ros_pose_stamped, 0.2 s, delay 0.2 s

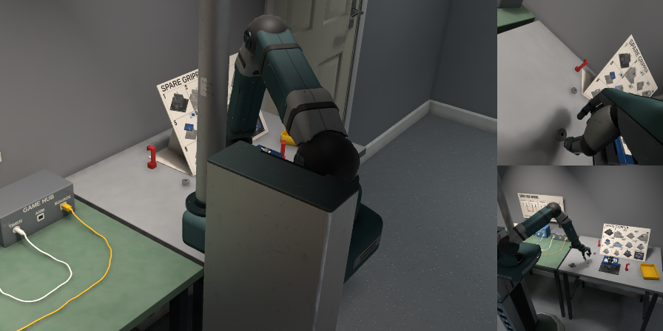R 383 494 68, 13 -3 -99, 41 91 3, 25, tips 15 19 124, 15 74 125, 7 44 74. Base. Camera -867 -459 1017, 72 49 -49, 59 -81 6
pose: {position: {x: 0.3827, y: 0.4941, z: 0.0678}, orientation: {x: 0.211, y: 0.975, z: 0.001, w: 0.069}}
gripper: {position: 0.0248}
thumb: {thumb_x: 0.0150, thumb_y: 0.0192, thumb_z: 0.1244}
index: {index_x: 0.0153, index_y: 0.0743, index_z: 0.1251}
middle: {middle_x: 0.0066, middle_y: 0.0438, middle_z: 0.0736}
base: {forward: 0.0000, left: 0.0000, turn_left: 0.000}

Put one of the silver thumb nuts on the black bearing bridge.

pose: {position: {x: 0.3853, y: 0.4919, z: 0.0615}, orientation: {x: 0.104, y: 0.983, z: -0.013, w: 0.149}}
gripper: {position: 0.0251}
thumb: {thumb_x: 0.0152, thumb_y: 0.0192, thumb_z: 0.1245}
index: {index_x: 0.0152, index_y: 0.0745, index_z: 0.1250}
middle: {middle_x: 0.0066, middle_y: 0.0438, middle_z: 0.0738}
base: {forward: -0.0001, left: 0.0000, turn_left: 0.000}
